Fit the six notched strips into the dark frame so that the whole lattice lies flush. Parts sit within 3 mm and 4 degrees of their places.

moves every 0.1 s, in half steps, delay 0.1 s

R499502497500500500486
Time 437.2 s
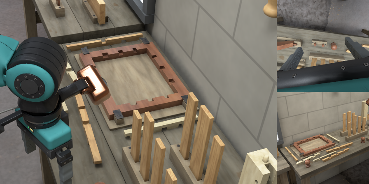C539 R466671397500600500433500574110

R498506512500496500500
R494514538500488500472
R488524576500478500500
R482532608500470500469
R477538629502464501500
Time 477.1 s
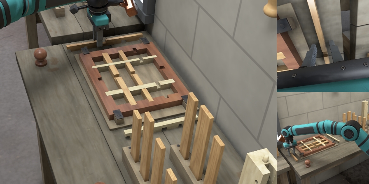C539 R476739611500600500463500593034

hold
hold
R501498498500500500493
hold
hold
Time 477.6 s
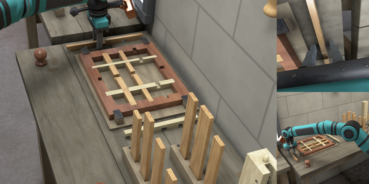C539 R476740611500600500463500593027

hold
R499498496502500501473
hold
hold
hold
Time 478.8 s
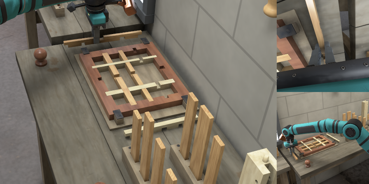C539 R471731607501600501476500597011

R465438426499564496500
R507444412499574497500
R554456406499576502500
R597470409499574504500
R619480417498570506500
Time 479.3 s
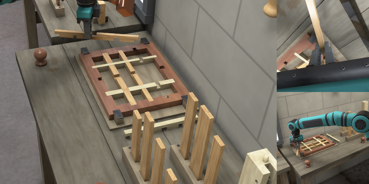C539 R472720592503600500522500597011

R628484424499568504500
R632488429499570502500
R632492437502574501500
R631496446502576501500
R624506456502574501500
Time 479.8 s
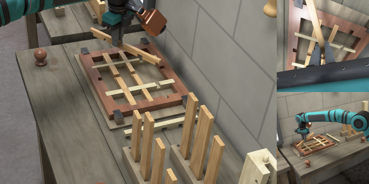C539 R500717577499600499570501572011

R610518464500568500500
R582532474501552498500
R551538485501534498500
R524530491
R508514496500506500500
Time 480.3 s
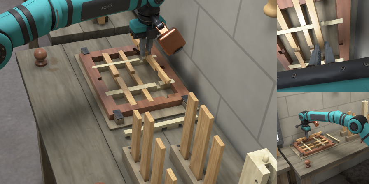C539 R520723571499600500593500537011

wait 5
R499500497
hold
hold
R499510497
R497522497
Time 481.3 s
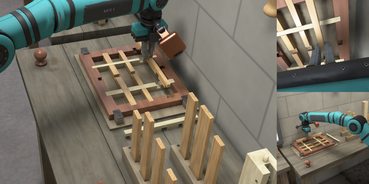C539 R520724571499600500593501536011

R497532497
R499534497
R499532497
R499530497
R499526497
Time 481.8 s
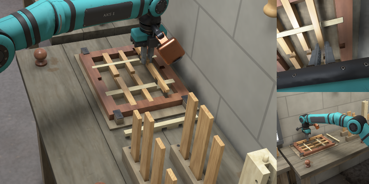C539 R520731571499600500593501536011

R501520498
R501518498
R499516497
R499514497
R499516497
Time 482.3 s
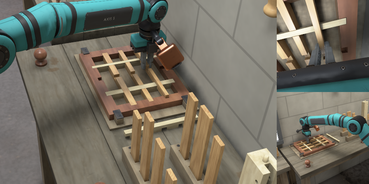C539 R520735571499600501593500536011

R499518497
R499518497
R499508497
hold
hold
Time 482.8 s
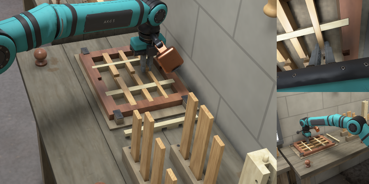C539 R520738571500600500593500536011

R499504497502500501514
hold
hold
hold
R499484497
R499464497
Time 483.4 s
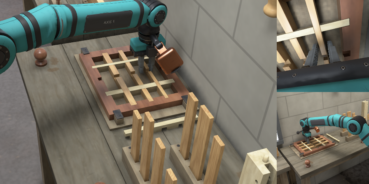C539 R520738571500600500593500536025

R497442495500498500500
R497428489500494500500
R492426466500482500504
R487426437500464500500
R478428407500448500505
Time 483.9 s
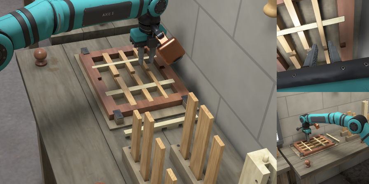C539 R519724567500600500589500545029

R473432388500436500500
R474440380500430500504
R479448377500428500500
R487456372500428500500
R496464370500426500500
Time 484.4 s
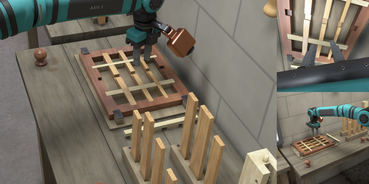C539 R514711542499600500556500583038

R507474368500426500500
R517486369500426500500
R527498370501426498500
R534506374501424498500
R541524385501424498500
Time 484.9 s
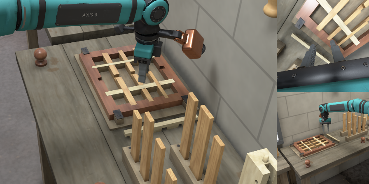C539 R517708517500600500509500600038

R550546398500424500500
R546576424500438500500
R531600455500462500500
R512604483
R502588494
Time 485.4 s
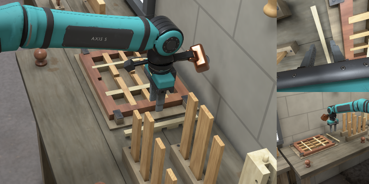C539 R526724500500600500464500593038

R499556497
R499528497
hold
hold
hold
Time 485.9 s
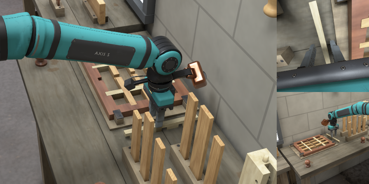C539 R526731499500600500464500593038

R503516499
R503530499
R503540499
R501538498
R501530498
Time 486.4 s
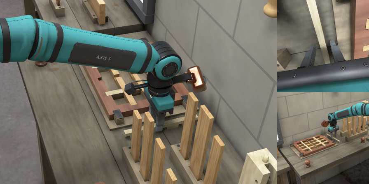C539 R526737500500600500464500593038

R501524498
hold
hold
hold
R499500497500500500493
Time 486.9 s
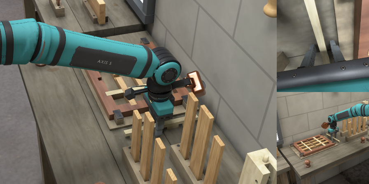C539 R526740500500600500464500593038

hold
hold
hold
R501500498500500500469
hold
hold
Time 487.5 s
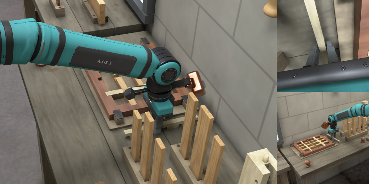C539 R526740500500600500464500593015

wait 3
R498474499
R492444504
R478412522500498500500
R460402546
R446418583500496500500
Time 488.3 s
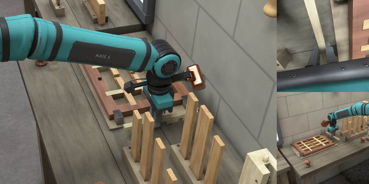C539 R523728503500600500463500593015

R440442613500496500500
R443468637502494501500
R449482645
R454488649502496501500
R456492650
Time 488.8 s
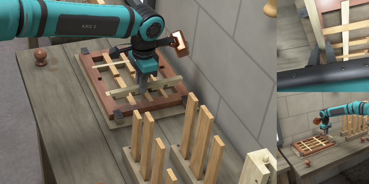C539 R512720528500600500461500592015

R458500642
R463510629
R472522594502506501500
R480530561502510501500
R491524527
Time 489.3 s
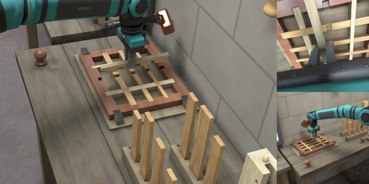C539 R504721556500600500461500592015

hold
R500502500
hold
R499500497
R499502497
R499510497
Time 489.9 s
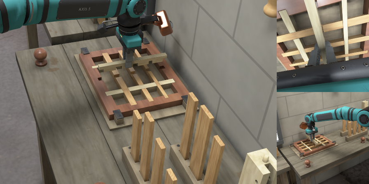C539 R503724559500600500464500593015

R499520497
R499532497
R499534497
R499534497
R499530497
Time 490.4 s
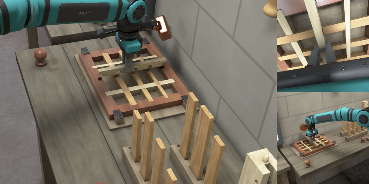C539 R503730559500600500464500593015

R499526497
R501522498
R501516498
R501514498
R499514497
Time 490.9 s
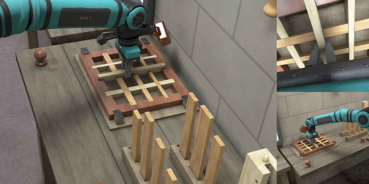C539 R503735559500600500464500593015

R499516497
R501518498
R501514498
R501510498
hold
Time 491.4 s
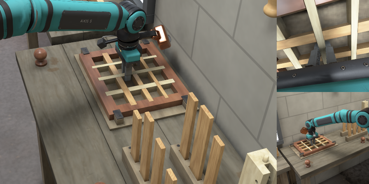C539 R503738559500600500464500593015

hold
R499504497500500500514
hold
hold
hold
R499484497
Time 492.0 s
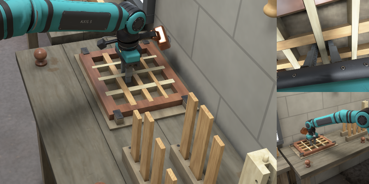C539 R503738559500600500464500593029

R501462498
R499430497
R496402494
R480386489
R460384481
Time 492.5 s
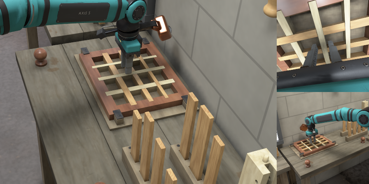C539 R502724558500600500464500593029

R441392475
R431402472
R435418473
R447436476
R463460484
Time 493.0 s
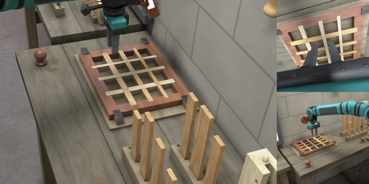C539 R488702553500600500464500593029

hold
R493494496
hold
hold
hold
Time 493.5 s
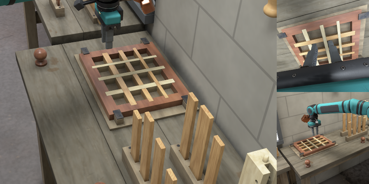C539 R487701552500600500464500593029

hold
hold
hold
hold
hold
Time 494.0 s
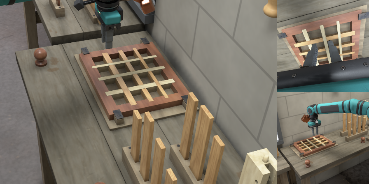C539 R487701552500600500464500593029

done
